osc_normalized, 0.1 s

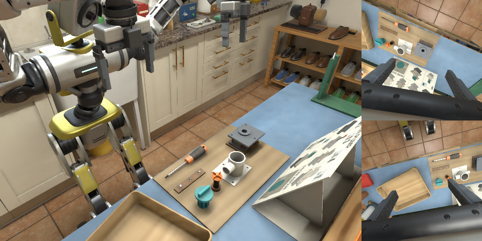R 402 -35 1225, 0 0 -100, 0 100 0, 110. L 382 399 1194, 19 -13 -97, -13 98 -16, 110. Base. Camera 881 -318 1494, -59 55 -60, 69 73 -1

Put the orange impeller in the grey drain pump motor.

[0.000, 0.000, 0.000, 0.000, 0.000, 0.000, -1.00, -0.027, 0.022, -0.044, -0.053, -0.034, -0.003, -1.00, 0.000, 0.000, 0.000]
